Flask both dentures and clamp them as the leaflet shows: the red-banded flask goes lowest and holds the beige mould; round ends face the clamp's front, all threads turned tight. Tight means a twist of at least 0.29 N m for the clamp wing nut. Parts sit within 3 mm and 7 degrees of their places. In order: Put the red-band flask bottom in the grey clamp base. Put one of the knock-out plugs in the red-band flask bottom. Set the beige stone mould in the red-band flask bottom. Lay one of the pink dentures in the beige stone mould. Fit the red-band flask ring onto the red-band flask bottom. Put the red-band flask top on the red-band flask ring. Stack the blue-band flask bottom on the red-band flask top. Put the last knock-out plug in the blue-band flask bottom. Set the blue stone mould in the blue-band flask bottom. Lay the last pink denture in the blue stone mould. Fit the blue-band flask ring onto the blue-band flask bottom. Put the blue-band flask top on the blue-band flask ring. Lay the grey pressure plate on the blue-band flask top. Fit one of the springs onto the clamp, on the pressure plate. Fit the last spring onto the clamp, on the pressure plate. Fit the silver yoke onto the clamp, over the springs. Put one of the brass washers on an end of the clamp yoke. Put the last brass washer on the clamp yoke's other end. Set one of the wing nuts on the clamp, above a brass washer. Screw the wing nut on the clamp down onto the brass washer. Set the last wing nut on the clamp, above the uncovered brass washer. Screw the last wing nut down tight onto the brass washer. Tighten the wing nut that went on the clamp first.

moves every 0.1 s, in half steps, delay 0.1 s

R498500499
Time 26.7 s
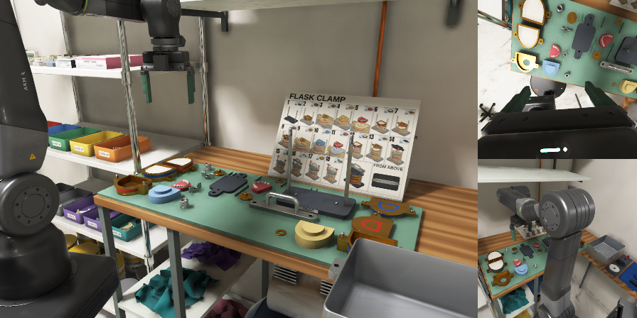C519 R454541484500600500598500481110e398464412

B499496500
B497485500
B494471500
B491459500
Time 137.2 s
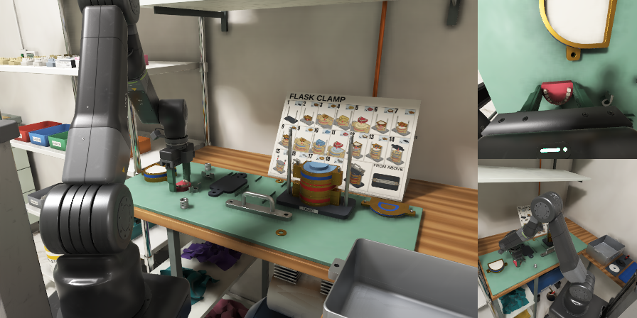C519 R453609499500600499547501588059e437481441

R522446488502526501500
R543440481500544500500
R561430473500560500500
R576422467500568500500
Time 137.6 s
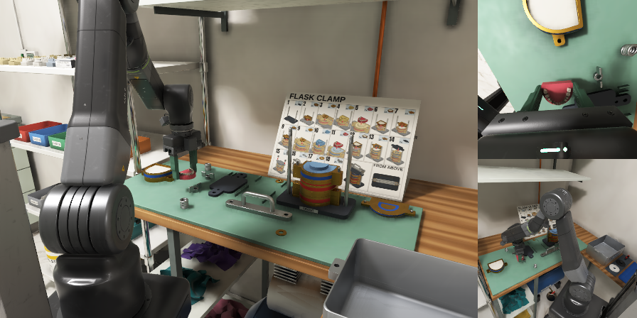C519 R459597497500600500568500573059e439476433

R584420463498570499500
R586422464498568499500
R590426466499564497500
R592428466499560497500
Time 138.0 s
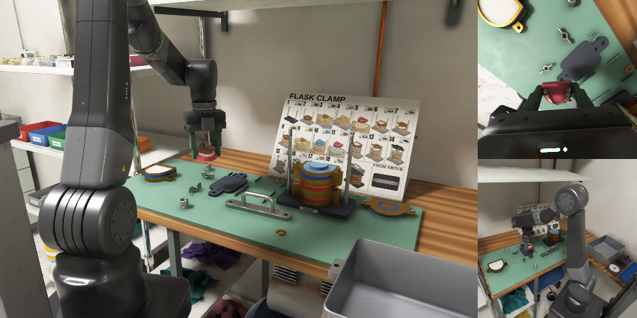C519 R478580489499600500596501529059e445471420

R594434467500556500500
R598438467500554500500
R602440468498548499500
R602444468498544499500
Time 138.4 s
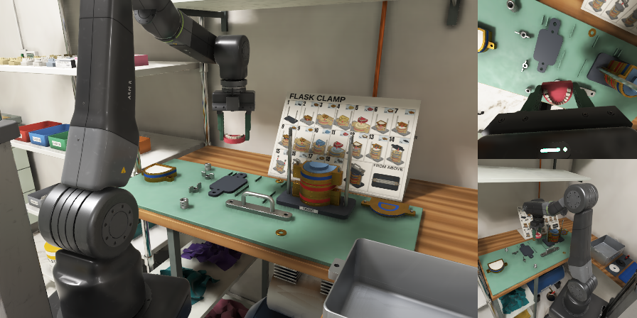C519 R499566482499600500599501487059e450469413

R605452470501538498500
R607458471501532498500
R609464471498526499500
R611470472498522499500
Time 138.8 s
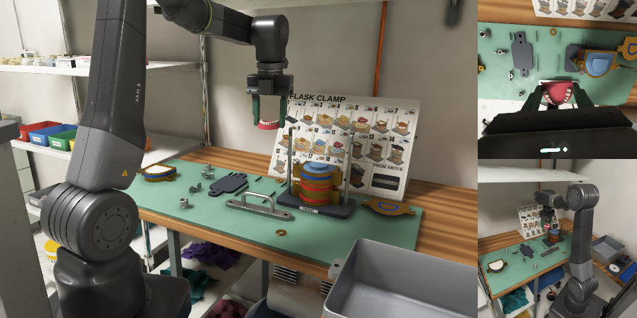C519 R523556476499600500592501460059e458470413

R608482475501516498500
R598498478501510498500
R579536483
R557574487498502499500
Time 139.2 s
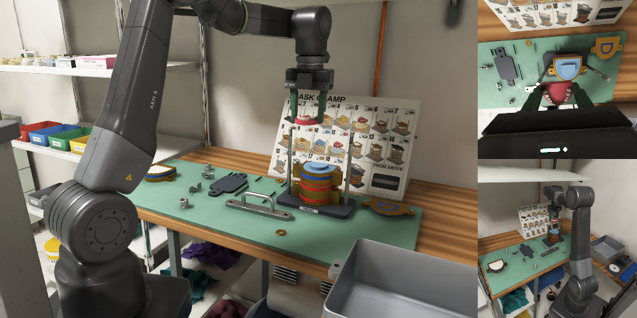C519 R546554471499600500587500451059e471475418

R533596492
R513598495501502498500
R502576496
R499548497
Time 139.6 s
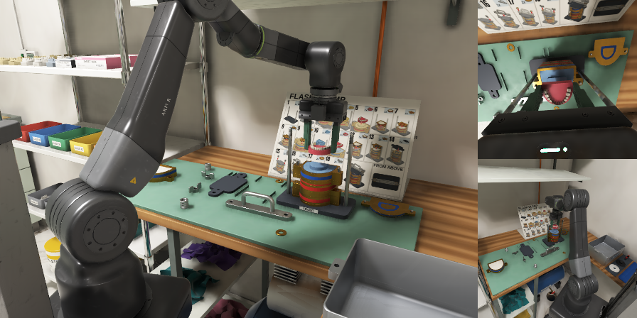C519 R553574470499600499586500450059e480481423

R498522499
hold
hold
hold
hold
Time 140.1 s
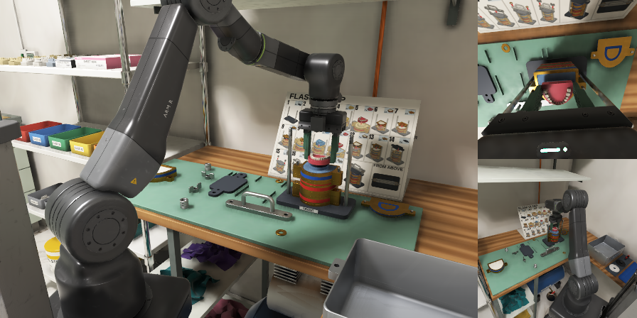C519 R553579470500600500586500450059e481483424

R496498498
R494498498
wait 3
R496498498503500497500
R495502496511500494500
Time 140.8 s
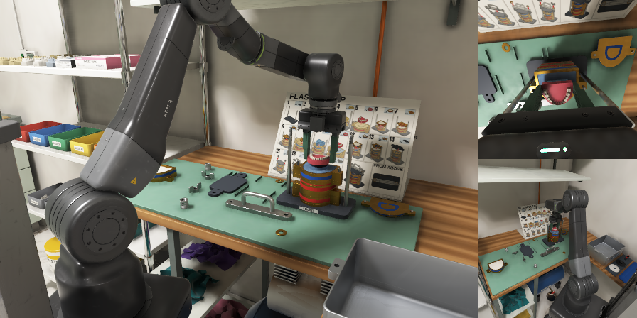C519 R552579470500600500586500450059e481482424

R496504494514500493500
R498506495509500495500
R498506499
R499504502
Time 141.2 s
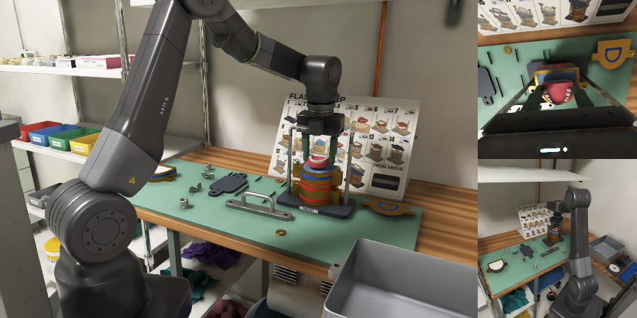C519 R552580469504600507586500450059e479480421

R501502503497500501500
R499502502491500505500
R497504501486500507500
R498508499
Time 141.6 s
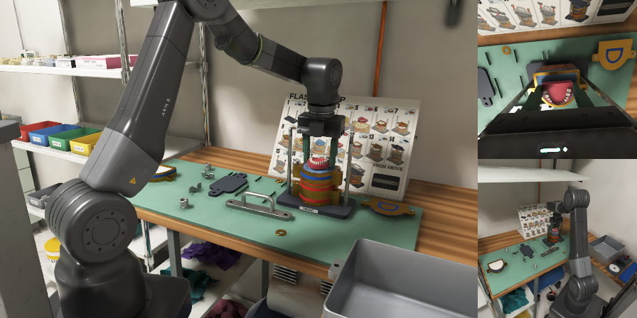C519 R553581470502600504586500450059e481482423

R496510498497500503500
R497506497
hold
hold
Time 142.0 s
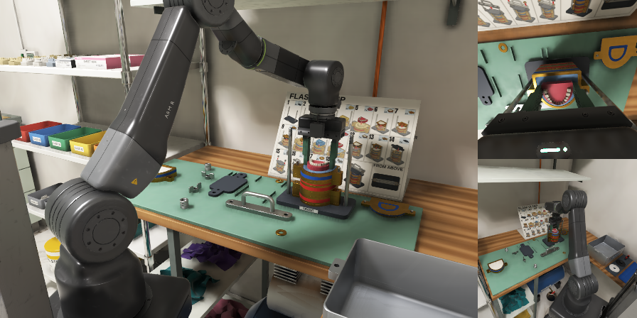C519 R552583470499600500586500450059e482484425

R496502498500500500510
hold
hold
hold
hold
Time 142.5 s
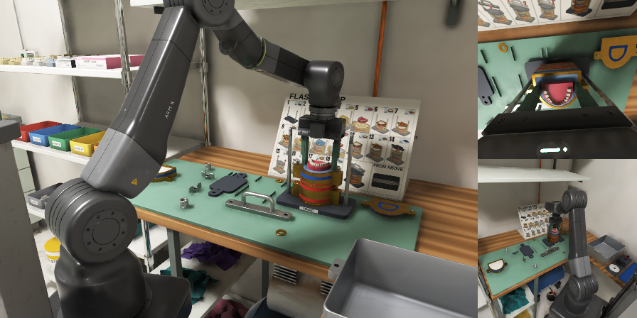C519 R553583470499600500586501450069e483484425

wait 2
R496484498
R496462498501500498500
R495428502
R490400504
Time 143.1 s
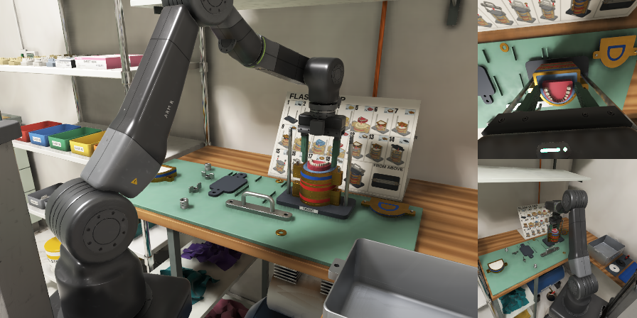C519 R552580470500600500586500450069e481483424

R477388510
R460390518500500500540
R435420532499500502540
R413456542499500502540
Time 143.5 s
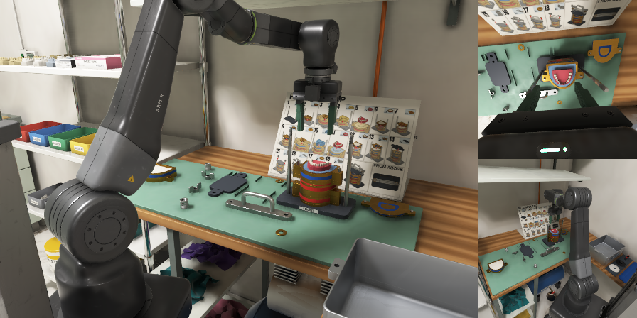C519 R548557473500600500586500450069e474477420

R400490550500500500540
R394510554
R392524553
R392528553
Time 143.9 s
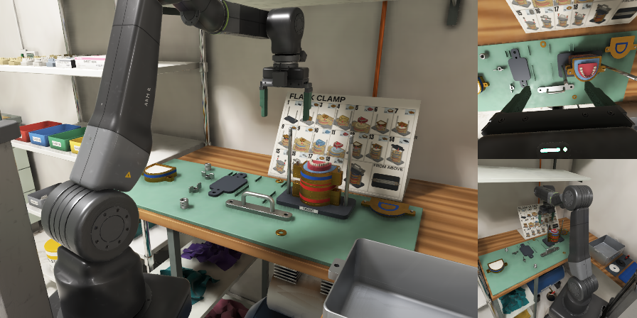C519 R527553483500600500586500450109e463474419

R393530551
R391532550
R393536549
R393540549
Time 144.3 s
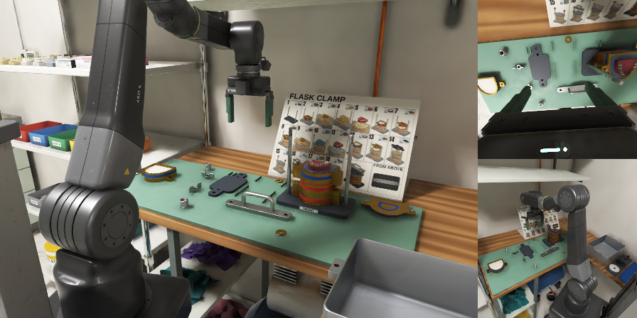C519 R507559493501600500586499450110e454473422

R394542547
R395544545
R397548544
R399550545
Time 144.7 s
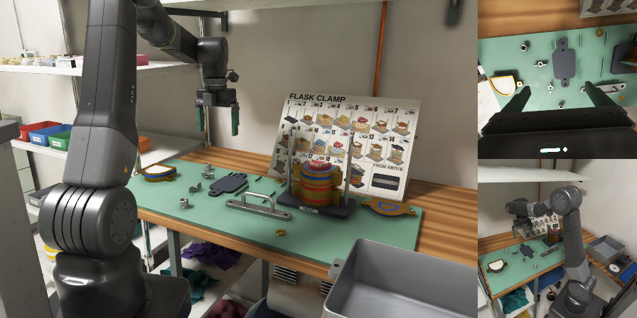C519 R480569505501600500586499450110e447474427

R399552545
R400554543
R401554541
R401556541502498501500
